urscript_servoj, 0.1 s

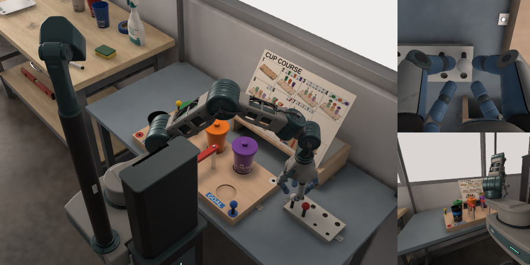R joints 96 46 39 80 0 61 -98, -321 -448 80, 0 0 -100, 71 -70 0, 41, tips 0 -30 158, 30 0 157, 0 30 157, -30 0 158. Torso joints 593. Base. Camera -794 437 1226, 55 -49 -68, -67 -74 0
servoj([1.6754, 0.8051, 0.6815, 1.3922, -0.0018, 1.0703, -1.7021])
rq_move(190)
set_thumb([0.000, -0.030, 0.158])
set_index([0.030, 0.000, 0.157])
set_middle([0.000, 0.030, 0.157])
set_ring([-0.030, 0.000, 0.158])
set_torso([0.593])
set_base([0.000, 0.000, 0.0000])

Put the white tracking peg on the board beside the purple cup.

servoj([1.6677, 0.8149, 0.7084, 1.4124, -0.0014, 1.0227, -1.7040])
rq_move(196)
set_thumb([0.000, -0.029, 0.158])
set_index([0.029, 0.000, 0.157])
set_middle([0.000, 0.029, 0.157])
set_ring([-0.029, 0.000, 0.158])
set_base([0.000, 0.000, -0.0001])
